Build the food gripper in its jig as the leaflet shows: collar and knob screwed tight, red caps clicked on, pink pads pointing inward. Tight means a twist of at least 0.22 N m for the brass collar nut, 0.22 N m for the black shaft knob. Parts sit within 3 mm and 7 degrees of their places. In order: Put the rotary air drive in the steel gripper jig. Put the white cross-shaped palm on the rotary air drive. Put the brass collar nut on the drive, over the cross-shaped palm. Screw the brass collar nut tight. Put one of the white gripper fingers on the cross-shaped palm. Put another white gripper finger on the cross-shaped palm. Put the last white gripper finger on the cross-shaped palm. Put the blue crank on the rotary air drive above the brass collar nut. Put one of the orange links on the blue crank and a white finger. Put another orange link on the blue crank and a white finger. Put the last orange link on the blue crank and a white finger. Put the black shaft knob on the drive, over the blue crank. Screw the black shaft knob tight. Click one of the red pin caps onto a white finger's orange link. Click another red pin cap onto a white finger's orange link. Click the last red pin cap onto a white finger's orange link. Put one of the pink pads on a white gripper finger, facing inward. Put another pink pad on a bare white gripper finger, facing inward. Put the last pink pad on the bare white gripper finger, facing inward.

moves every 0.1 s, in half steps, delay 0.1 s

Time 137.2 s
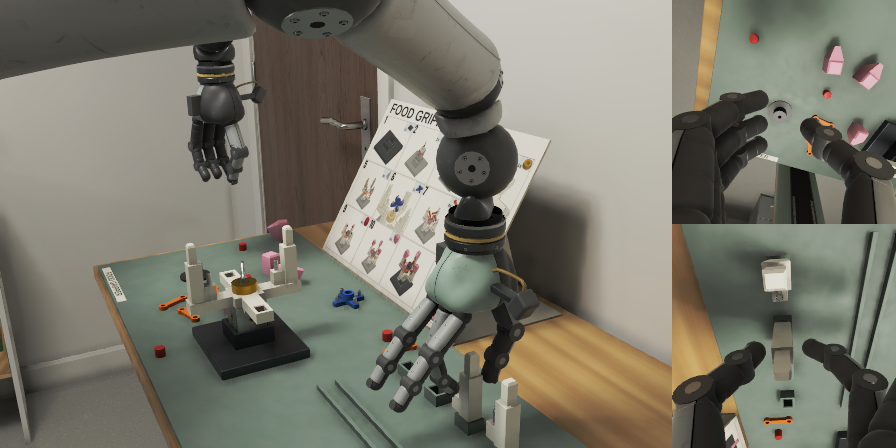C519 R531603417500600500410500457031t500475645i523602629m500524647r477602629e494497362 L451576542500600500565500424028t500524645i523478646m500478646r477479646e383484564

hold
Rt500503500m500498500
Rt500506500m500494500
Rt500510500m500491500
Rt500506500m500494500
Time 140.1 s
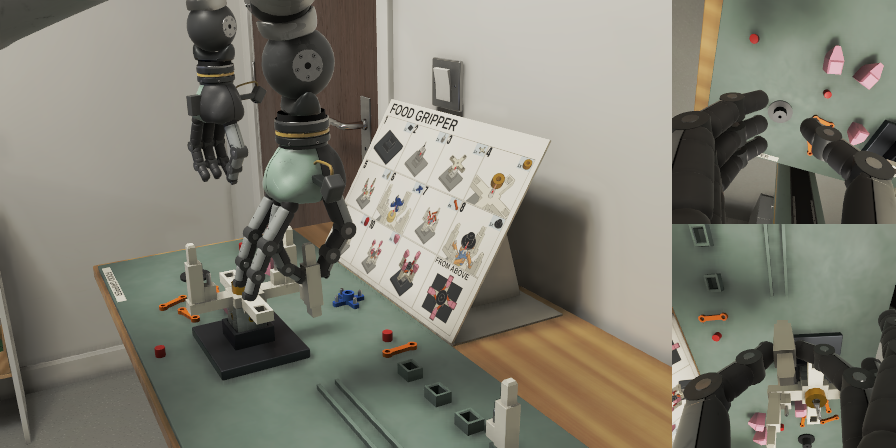C519 R486580446501600500410501457011t500485644i523583643m500514646r477578645e491482375 L451576542500600500565500424028t500524645i523478646m500478646r477479646e383484563

R427494543e495498557
R451508528i500497501e497506543
R477510511
R493506501
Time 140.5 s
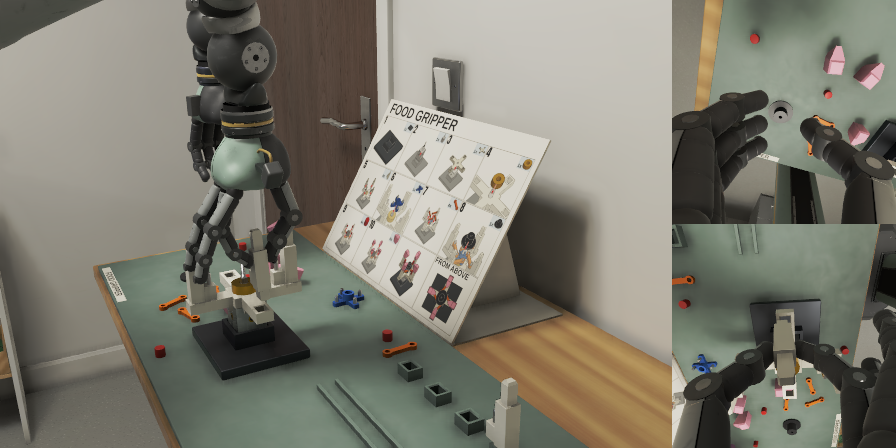C519 R472580454500600500410500457011t500485644i523579645m500514646r477578645e490481388 L450576542500600500565500424028t500524645i523478646m500478646r477479646e383484563

hold
hold
hold
hold
R500502496500500504500
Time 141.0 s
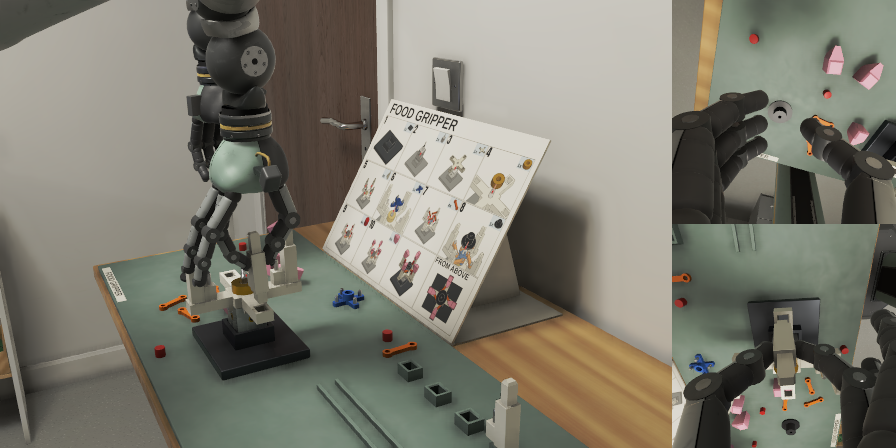C519 R472580454500600500410500457011t500485644i523578645m500514646r477578645e490481389 L451576542500600500565500424028t500524645i523478646m500478646r477479646e383484563

R503506495500500509500
R503506495500500509500
R502504496
R499510497500500500500
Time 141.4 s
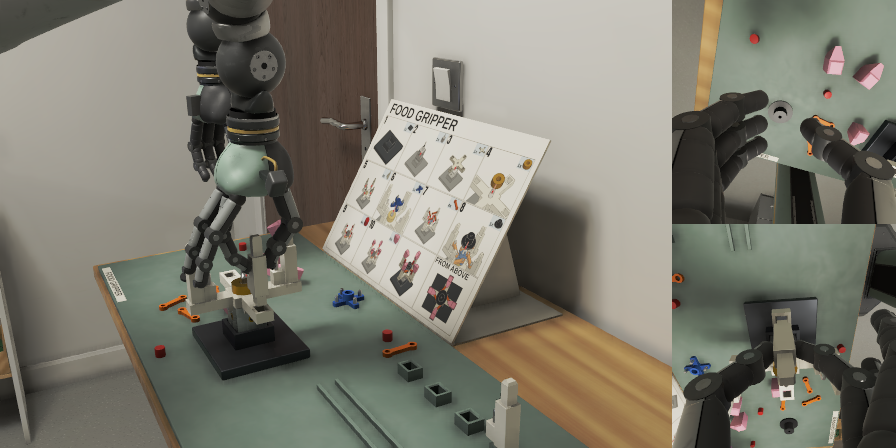C519 R473582454495600500410496457011t500485644i523578645m500514646r477578645e491483387 L451576542500600500565500424028t500524645i523478646m500478646r477479646e383484564

R497518496
R497520496
R499518497
hold
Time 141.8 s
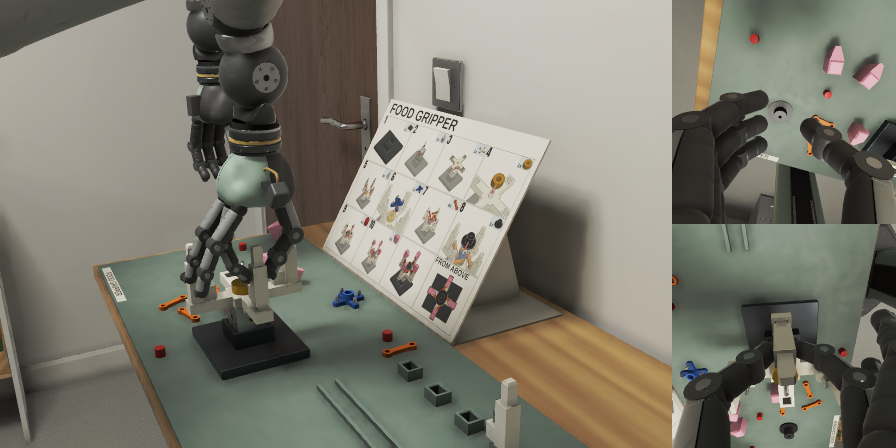C519 R473585454495600500410495457011t500485644i523578645m500514646r477578645e492485388 L450576542500600500565500424028t500524645i523478646m500478646r477479646e383484564

hold
hold
hold
hold
R499500497
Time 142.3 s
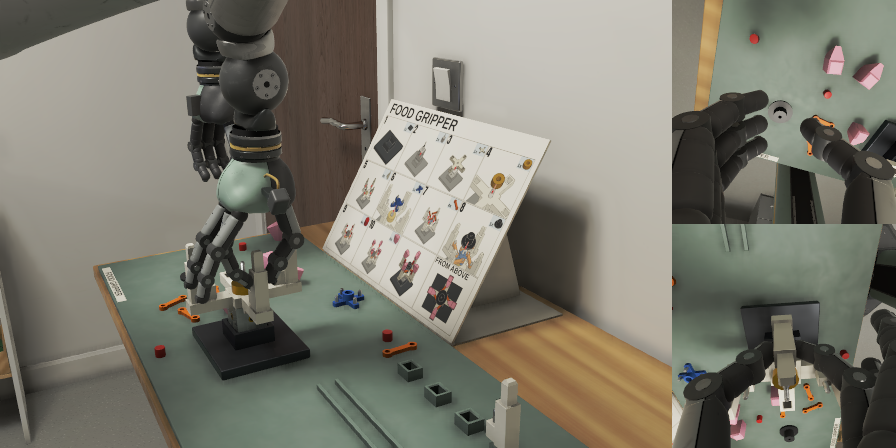C519 R473586454495600500410496457011t500485644i523578645m500514646r477578645e492486388 L451576542500600500565500424028t500524645i523478646m500478646r477479646e383484564

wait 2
Rt500512495m500480491
R499500497t500501500m500499500
Rt500499500m500501500
hold
Rt500499500
Rt500499500m500500499
Rt500496500m500503500
hold
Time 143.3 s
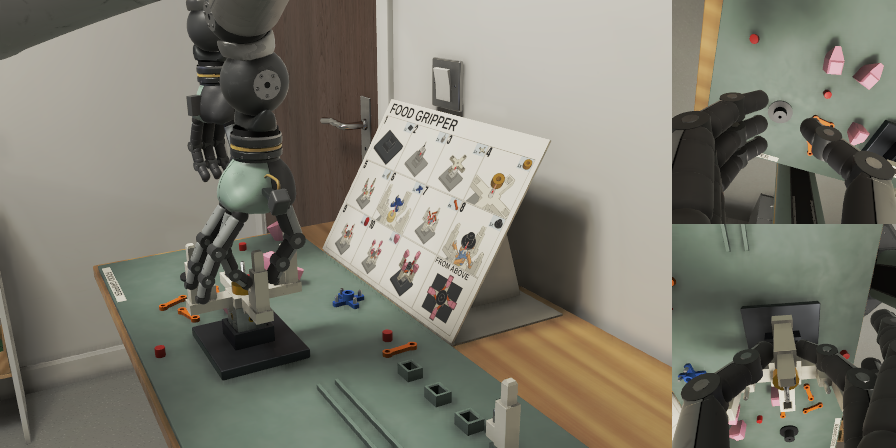C519 R473587454495600500410496457016t500483644i523578645m500517646r477578645e492486388 L451576542500600500565500424028t500524645i523478646m500478646r477479646e383484563

Rt500496499m500503500
Rt500498500i500511494m500502500r500511494
Rt500498500i500514492r500514492
Ri500514492r500514492
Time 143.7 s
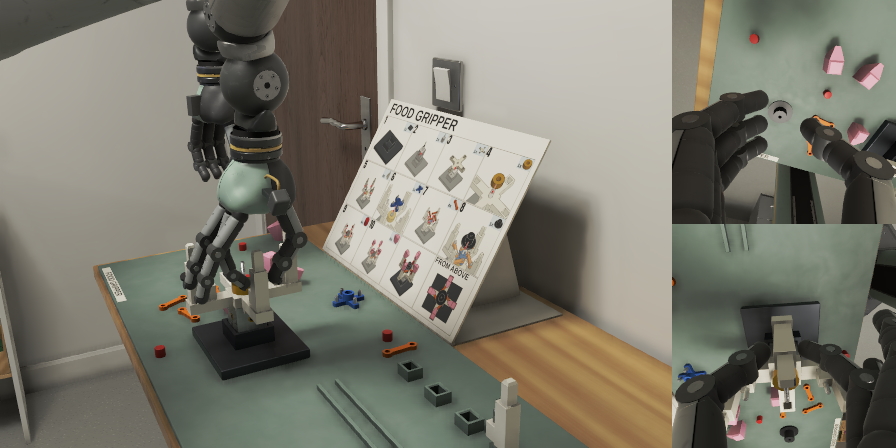C519 R473587454495600500410496457023t500479644i523582643m500520646r477582643e492486388 L451576542500600500565500424028t500524645i523478646m500478646r477479646e383484563

Rt500499501i500512492r500513491
Rt500499501i500510493m500501501r500512491
Ri500508494
R499486497i500506495r500506495
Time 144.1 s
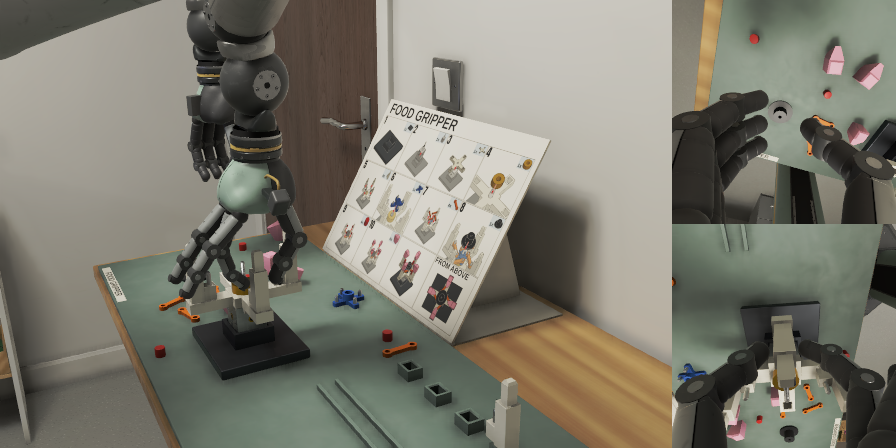C519 R473587454495600500410496457025t500478645i523597634m500521646r477598633e492486388 L451576542500600500565500424028t500524645i523478646m500478646r477479646e383484563

R499464497i500504496
R499444497i500503498
R500432496r500501499e485454491
R504438491499500497500t500497500m500503500e484452488
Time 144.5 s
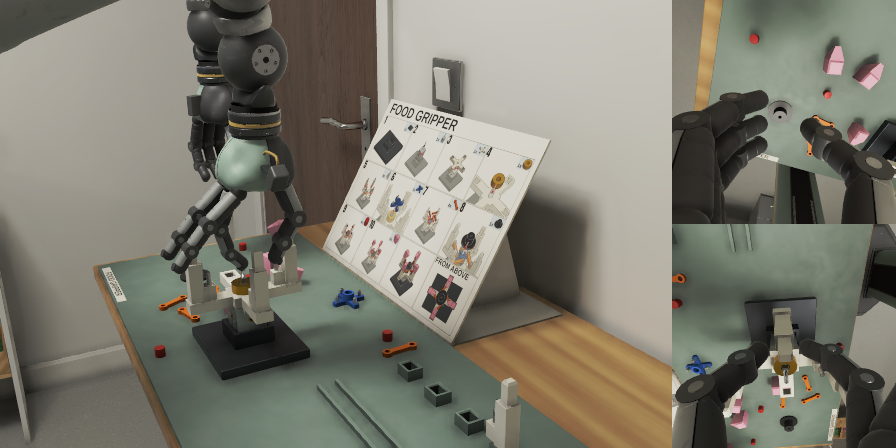C519 R473578454495600500410496457026t500478645i523603629m500521647r477602629e491482386 L451576542500600500565500424028t500524645i523478646m500478646r477479646e383484564

R515462483500500496500e488468483
R534488470501500494500
R557506454501502494500
R572520441
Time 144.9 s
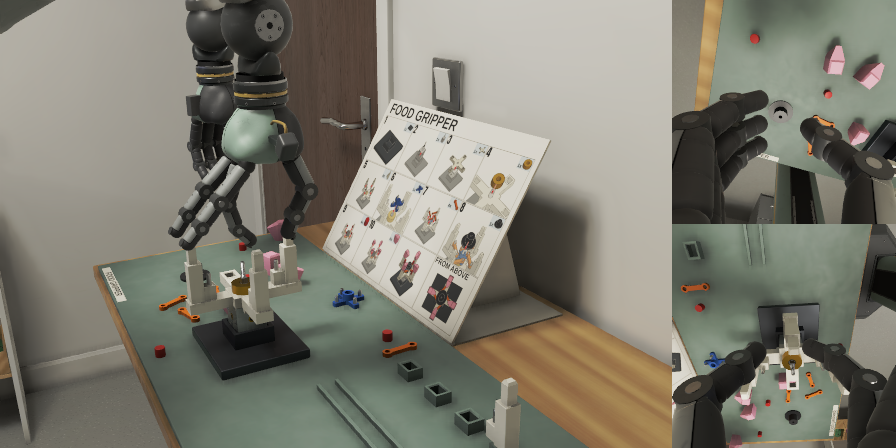C519 R478571449499600500410499457031t500475645i523603629m500524647r477602629e488475381 L450576542500600500565500424028t500524645i523478646m500478646r477479646e383484563

R586526430
R590526425e502518439
R590524427
R589524429499502497500
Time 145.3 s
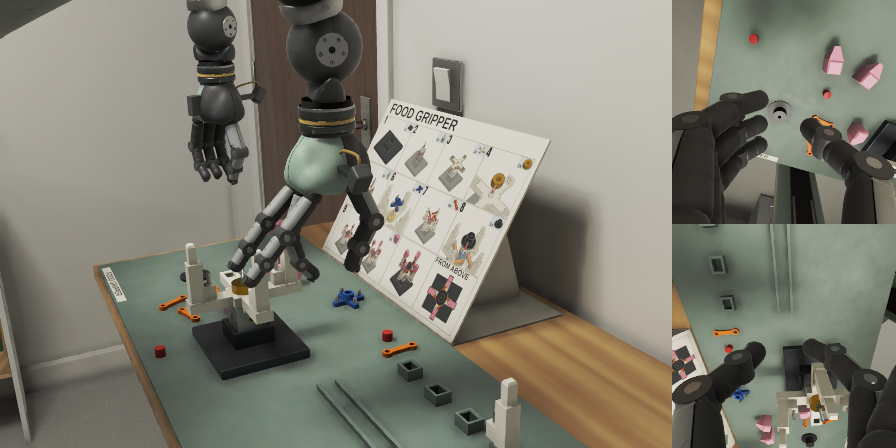C519 R498577434499600500410499457032t500475645i523602629m500524647r477603629e490479367 L451576542500600500565500424028t500524645i523478646m500478646r477479646e383484564

R589526429
R589524429500502500500
R590526427500502500500e499518473
R590526427e501516485
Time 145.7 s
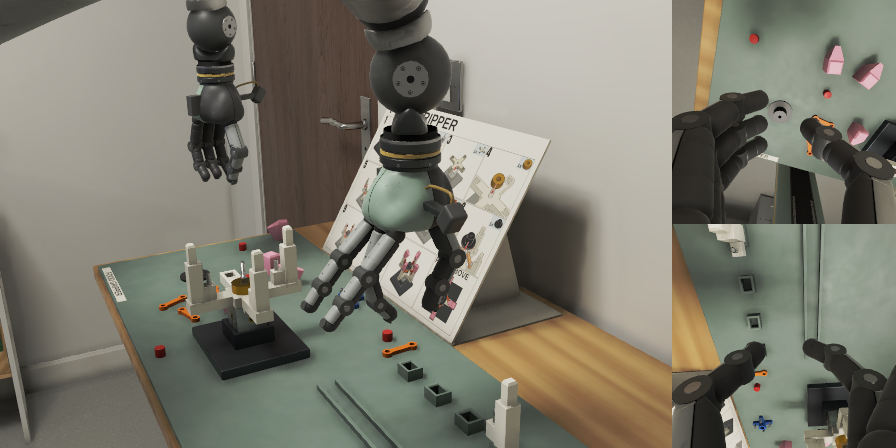C519 R518583419499600500409499459032t500475645i523602629m500524647r477603629e489484357 L451576542500600500565500424028t500524645i523478646m500478646r477479646e383484564

R588524431499502497500e503518493
R574522442e505520498
R553520458e507528499
R529514476e506526501
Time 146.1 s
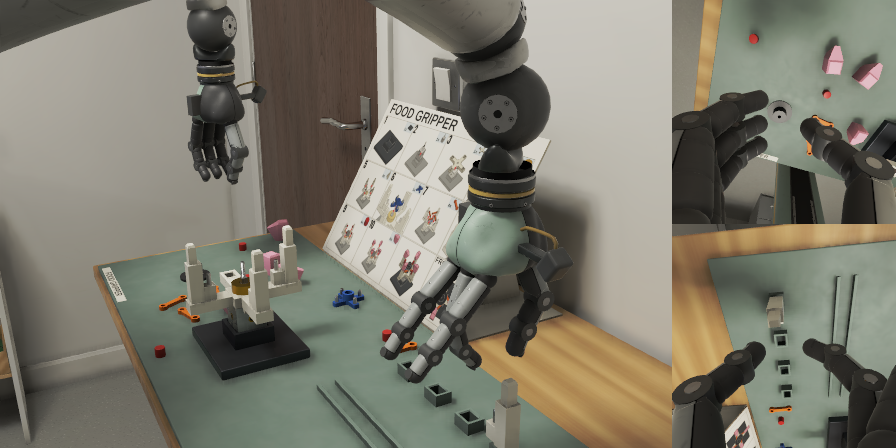C519 R535589405499600500409499459032t500475645i523602629m500524647r477603629e490487354 L451576542500600500565500424028t500524645i523478646m500478646r477479646e383484564

R510504489
hold
R497496501
hold
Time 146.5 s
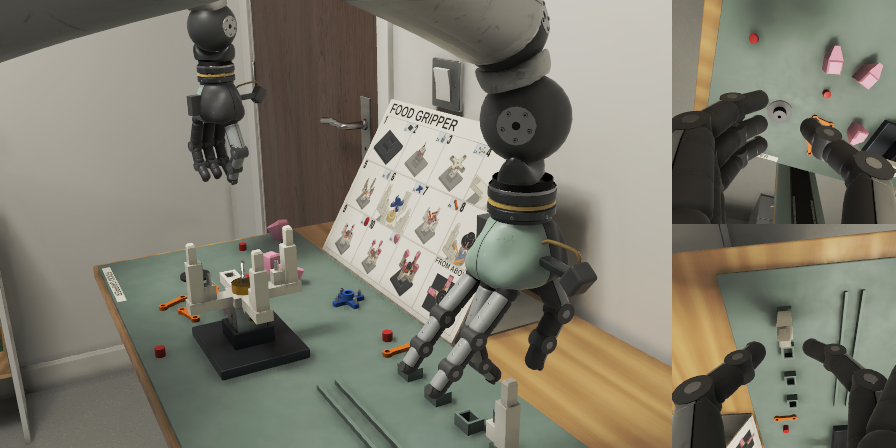C519 R538590402500600500409500460032t500475645i523602629m500524647r477603629e490490353 L451576542500600500565500424028t500524645i523478646m500478646r477479646e383484563

R497510501
R492528503500496500500
R492540503502494501500
R495540502
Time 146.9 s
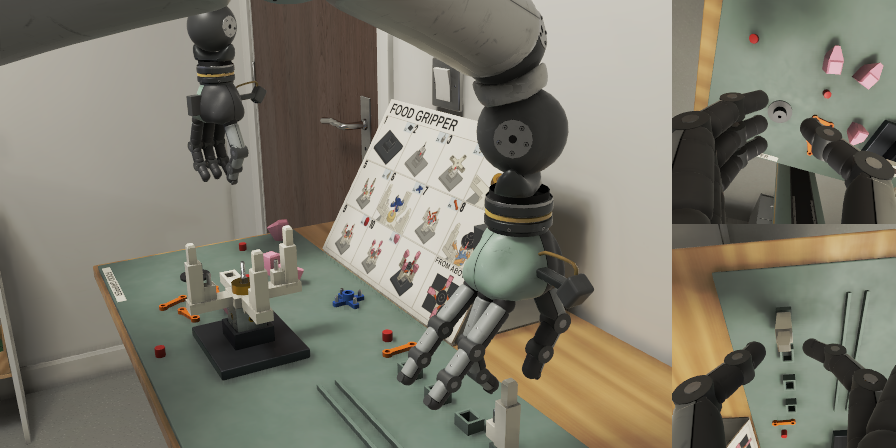C519 R537594403500600500409500458032t500475645i523602629m500524647r477603629e491492353 L451576542500600500565500424028t500524645i523478646m500478646r477479646e383484563

R497536501e508532506
R496532500e507536503
R496524498
hold
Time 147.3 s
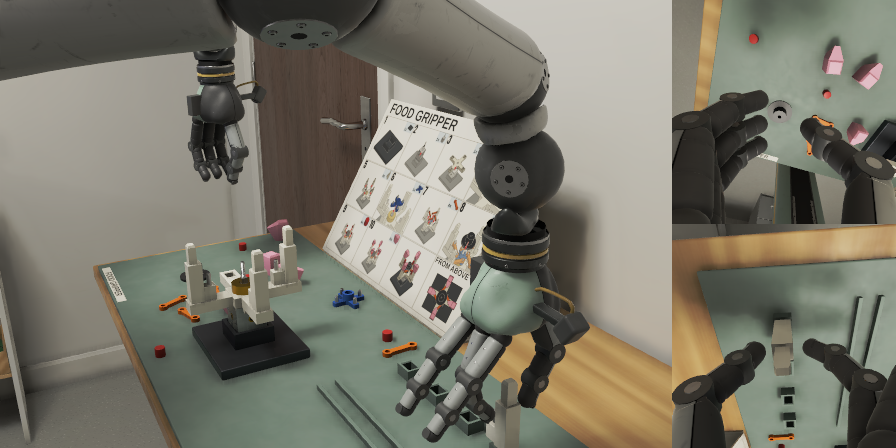C519 R537602403499600500410500457032t500475645i523602629m500524647r477603629e492498353 L451576542500600500565500424028t500524645i523478646m500478646r477479646e383484564

hold
Rt500502500m500497500
Rt500506500m500494500
Rt500509500m500490500
Rm500494500
